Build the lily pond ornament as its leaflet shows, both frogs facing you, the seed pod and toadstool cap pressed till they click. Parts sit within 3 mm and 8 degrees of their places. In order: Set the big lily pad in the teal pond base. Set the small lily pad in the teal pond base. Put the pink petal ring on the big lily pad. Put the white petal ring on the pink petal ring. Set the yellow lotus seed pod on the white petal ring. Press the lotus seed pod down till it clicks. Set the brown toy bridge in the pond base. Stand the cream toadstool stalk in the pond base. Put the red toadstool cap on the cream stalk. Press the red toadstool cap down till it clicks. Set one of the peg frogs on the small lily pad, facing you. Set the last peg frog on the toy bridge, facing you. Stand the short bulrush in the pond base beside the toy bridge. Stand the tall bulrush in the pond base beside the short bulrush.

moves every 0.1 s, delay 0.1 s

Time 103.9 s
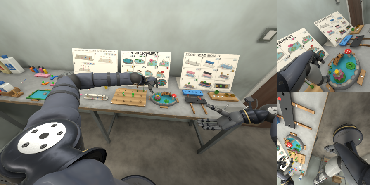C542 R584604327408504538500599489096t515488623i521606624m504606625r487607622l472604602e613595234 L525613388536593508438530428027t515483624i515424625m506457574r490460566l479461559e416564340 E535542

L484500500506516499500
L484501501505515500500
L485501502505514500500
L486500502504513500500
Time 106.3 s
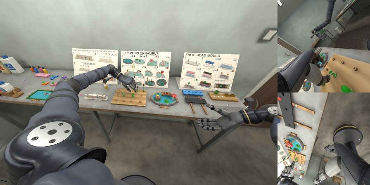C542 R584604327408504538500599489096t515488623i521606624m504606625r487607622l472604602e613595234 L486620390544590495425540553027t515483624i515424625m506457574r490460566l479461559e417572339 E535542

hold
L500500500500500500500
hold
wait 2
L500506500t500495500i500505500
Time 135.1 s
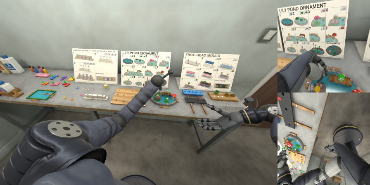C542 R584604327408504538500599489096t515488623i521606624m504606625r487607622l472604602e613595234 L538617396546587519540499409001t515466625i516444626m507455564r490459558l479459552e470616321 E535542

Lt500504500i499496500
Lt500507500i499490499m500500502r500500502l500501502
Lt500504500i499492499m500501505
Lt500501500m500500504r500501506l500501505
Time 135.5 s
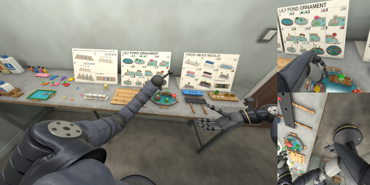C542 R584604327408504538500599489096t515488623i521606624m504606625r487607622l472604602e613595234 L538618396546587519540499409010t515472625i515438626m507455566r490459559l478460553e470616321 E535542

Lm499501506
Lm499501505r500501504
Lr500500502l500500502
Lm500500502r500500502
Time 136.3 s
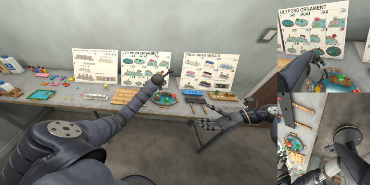C542 R584604327408504538500599489096t515488623i521606624m504606625r487607622l472604602e613595234 L537614396546587519540499409011t515472625i515434625m506457574r490460566l479460559e471615322 E535542

L477473506
L461481510501500500500
L452488512
L450493512e465500504
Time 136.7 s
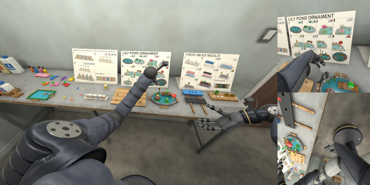C542 R584604327408504538500599489096t515488623i521606624m504606625r487607622l472604602e613595234 L523605400546587520541500409011t515472625i515434625m506457574r490460566l479460559e463614325 E535542

L457496510
L467499508501500500500
L480502505
L491506502
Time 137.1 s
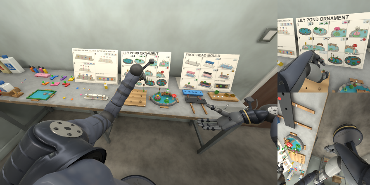C542 R584604327408504538500599489096t515488623i521606624m504606625r487607622l472604602e613595234 L508604403546586521540500409011t515472625i515434625m506457574r490460566l479460559e452614325 E535542

L498507500
L500504500
hold
hold
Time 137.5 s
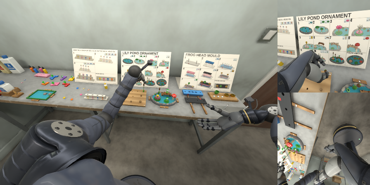C542 R584604327408504538500599489096t515488623i521606624m504606625r487607622l472604602e613595234 L507606403546586521541500409011t515472625i515434625m506457574r490460566l479460559e451615324 E535542

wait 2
L500507500
L500515500
L500519500
L500516500
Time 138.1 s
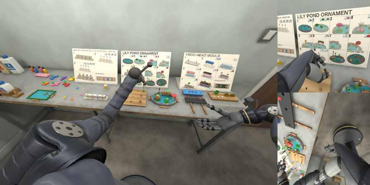C542 R584604327408504538500599489096t515488623i521606624m504606625r487607622l472604602e613595234 L508611403546586521540500409011t515472625i515434625m506457574r490460566l479460559e451617322 E535542

L499509500
L499503500
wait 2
Lt500494500i500505500
hold
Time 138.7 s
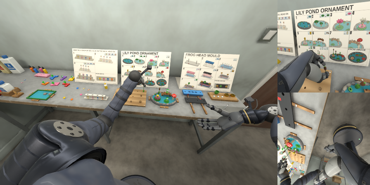C542 R584604327408504538500599489096t515488623i521606624m504606625r487607622l472604602e613595234 L507614403546586521541500409011t515471625i515434625m506457574r490460566l479460559e450618321 E535542

Lt500494500i500505500
Lt500495500i501505500
Lt500495500i501505500
Lt500495500i501505500
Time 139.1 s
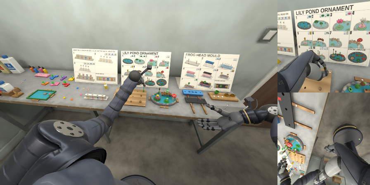C542 R584604327408504538500599489096t515488623i521606624m504606625r487607622l472604602e613595234 L507614403546586521541500409001t515464625i516441626m506457574r490460566l479460559e450618321 E535542

Lt500496499i500503499
Lt501492497i501507497m500500498r500500498l500500498
L500497500m500500497r500500497
L500491500t500491497i501509497m500500497r500500497l500500497
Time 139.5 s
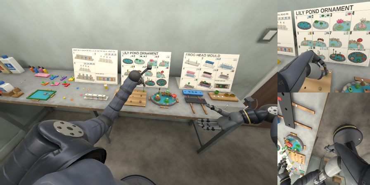C542 R584604327408504538500599489096t515488623i521606624m504606625r487607622l472604602e613595234 L507614403546586521541500409000t515463625i516442625m506457573r490460565l479460558e450618321 E535542

L504485498i501509498m500500497r500500497
L512482495m500500497r500500497l501499498
L523483490t501491498m500500497r500500497l500499498
L534487485e523495506
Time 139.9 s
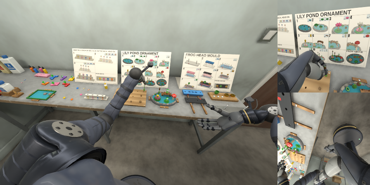C542 R584604327408504538500599489096t515488623i521606624m504606625r487607622l472604602e613595234 L511607402546586521541500409000t514463625i516442626m506456569r490460561l479460555e455616324 E535542

L539491482m500500497r500499498l500500498e525496503
L537494483
L529498487
L521501490m500499498r499499499l500499499
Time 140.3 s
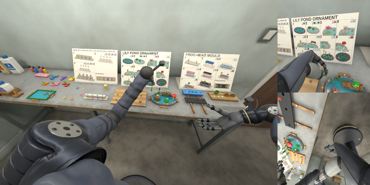C542 R584604327408504538500599489096t515488623i521606624m504606625r487607622l472604602e613595234 L526604395546586521541501409000t515463625i516442626m506456566r490459559l479460553e465614324 E535542

L512504494
L505506498
L501506500
hold
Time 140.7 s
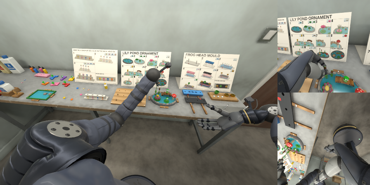C542 R584604327408504538500599489096t515488623i521606624m504606625r487607622l472604602e613595234 L531606393546586521541500409000t515463625i516442626m506455564r490458558l478459552e467615323 E535542

hold
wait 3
L500500499
L500501499501500499500
L500501499
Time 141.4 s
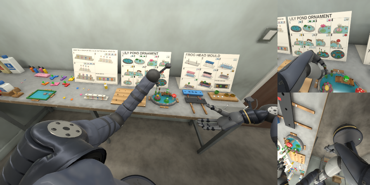C542 R584604327408504538500599489096t515488623i521606624m504606625r487607622l472604602e613595234 L531606393546586521540501409000t515463625i516442626m506455564r490458558l478459552e467615323 E535542

L499502499501500499500
L499504499
L500506500
L500507500
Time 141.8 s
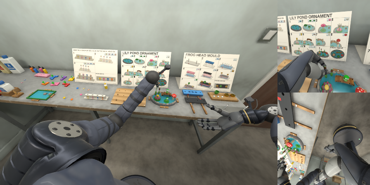C542 R584604327408504538500599489096t515488623i521606624m504606625r487607622l472604602e613595234 L531608393547585522541501409000t515463625i516442626m506455564r490458558l478459552e466617321 E535542

L500508500
hold
hold
L500500499
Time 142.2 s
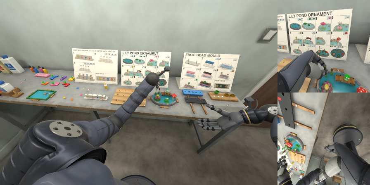C542 R584604327408504538500599489096t515488623i521606624m504606625r487607622l472604602e613595234 L531610393547585522540501409000t515463625i516442626m506455564r490458558l478459552e466617321 E535542

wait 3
Lt501495499i501505499
Lt499500500i500501500
Lt500502500i500499500
Lt500503500i500497500
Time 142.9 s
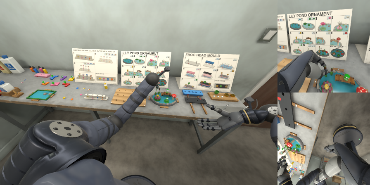C542 R584604327408504538500599489096t515488623i521606624m504606625r487607622l472604602e613595234 L531610393547585522540501409000t515464625i516441626m506455564r490458558l478459552e466617320 E535542

Lt500503499i499496499
Lt500508499i499493499m500500502r500500502l500500502
Lt500514499i499486499m500501505r500501505l500502503
Lt501514500m500500504l500501502
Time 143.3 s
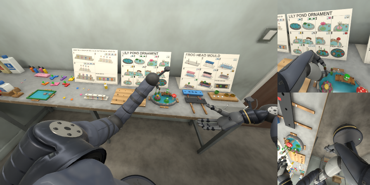C542 R584604327408504538500599489096t515488623i521606624m504606625r487607622l472604602e613595234 L531610393547585522540501409009t514470624i515436625m506455566r490458559l478459553e466617320 E535542

Lm500501506r500501505l501502503
Lt500503500m500501505l501501503
Ll501501503
Lm500500502r500500501
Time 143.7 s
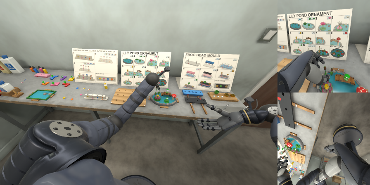C542 R584604327408504538500599489096t515488623i521606624m504606625r487607622l472604602e613595234 L531610393547585522540501409025t515481624i515425625m506457573r490460565l479461558e466617320 E535542

Lr500500501l500500502
hold
L500496500
L500490500
L500481500
L499472499
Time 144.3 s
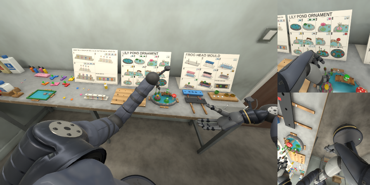C542 R584604327408504538500599489096t515488623i521606624m504606625r487607622l472604602e613595234 L531607393547586522540501409025t515481624i515425625m506457574r490460566l478461560e467616322 E535542

L492467493e502489512
L480469481e492494508
L471477473
L468486470
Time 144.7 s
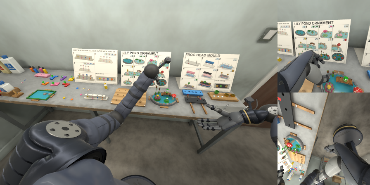C542 R584604327408504538500599489096t515488623i521606624m504606625r487607622l472604602e613595234 L525594387547585522541501409025t515481624i515425625m506457574r490460566l478461560e465613325 E535542

L472493474
L480496481
L488498489
L495500495
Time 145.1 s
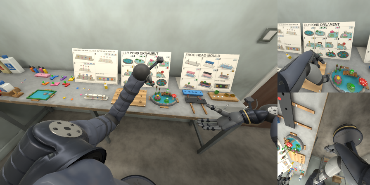C542 R584604327408504538500599489096t515488623i521606624m504606625r487607622l472604602e613595234 L515591377547585522541501409025t515481624i515425625m506457574r490460566l478461560e460616323 E535542

hold
hold
hold
hold
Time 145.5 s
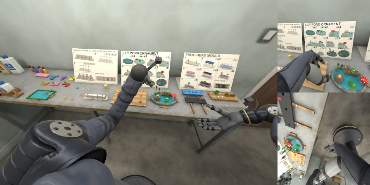C542 R584604327408504538500599489096t515488623i521606624m504606625r487607622l472604602e613595234 L514591377547585522540501409025t515481624i515425625m506457574r490460566l478461560e460616323 E535542

hold
hold
hold
hold
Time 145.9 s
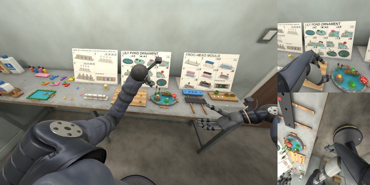C542 R584604327408504538500599489096t515488623i521606624m504606625r487607622l472604602e613595234 L514591377547585522540501409025t515481624i515425625m506457574r490460566l478461560e460616323 E535542

hold
hold
hold
hold
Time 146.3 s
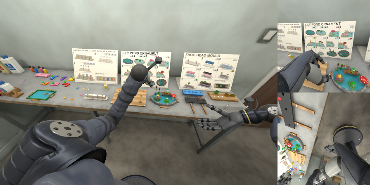C542 R584604327408504538500599489096t515488623i521606624m504606625r487607622l472604602e613595234 L514591377547585522540501409025t515481624i515425625m506457574r490460566l478461560e460616323 E535542

done
